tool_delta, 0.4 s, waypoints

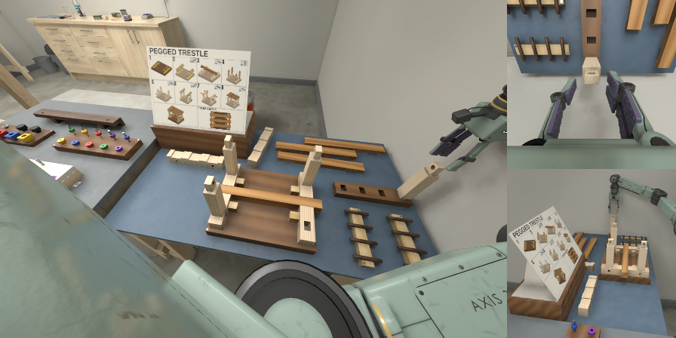R 560 344 345, 0 100 0, 18 0 98, 51. Base. Head 31 49. Camera 574, 0 75 66, 100 0 0

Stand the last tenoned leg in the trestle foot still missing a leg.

R500501598500500500500 B500500500
